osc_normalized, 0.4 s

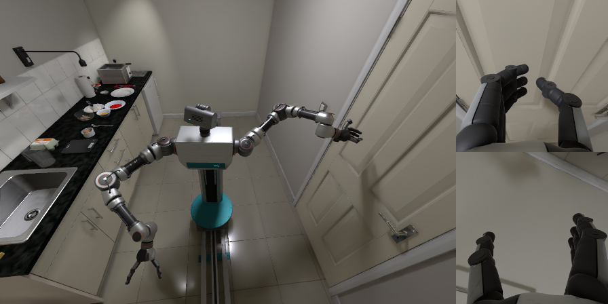R 710 -283 805, 77 -2 -64, -30 87 -38, 126, tips 0 -76 145, 23 74 146, 0 74 146, -23 74 147. L 114 919 1285, -1 98 -19, 100 2 3, 14, tips 0 16 145, 23 -15 147, 0 -15 147, -23 -15 147. Base. Camera 932 124 1910, -73 2 -68, 0 100 3

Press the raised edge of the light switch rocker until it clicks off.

[0.000, 0.000, 0.000, 0.000, 0.000, 0.000, -1.00, 0.000, 0.000, 0.000, 0.000, 0.000, 0.000, 0.000, 0.000, 0.000, 0.000, 0.000, 0.000, -0.580, -0.077, -0.119, -0.084, -0.009, 0.088, 0.78, 0.000, 0.000, 0.000, 0.000, 0.000, 0.000, 0.000, 0.000, 0.000, 0.000, 0.000, 0.000, 0.000, 0.000, 0.000]
